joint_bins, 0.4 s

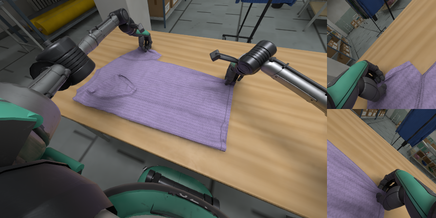R joints 72 31 -69 95 33 -78 61, 601 -67 14, 1 0 -100, 100 -2 1, 9, tips 16 39 122, 21 62 124, 4 64 124, -12 62 122, -28 64 109. L joints 83 36 -61 33 82 -54 -27, 726 396 15, 0 1 -100, -96 27 0, 10, tips 16 -39 121, 21 -62 123, 4 -65 124, -12 -64 122, -28 -66 109. Torso joints 189. Base. Head 22 48. Camera 153 29 420, 47 25 -85, 37 -93 -7

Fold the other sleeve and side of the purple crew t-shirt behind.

131 130 124 130 130 128 131 0 128 134 126 128 125 127 128 126 128 128 127 128 128 127 128 125 135 128 141 127 128 134 1 128 126 128 128 130 128 128 131 128 128 130 128 128 130 128 128 128 128 128 128 128
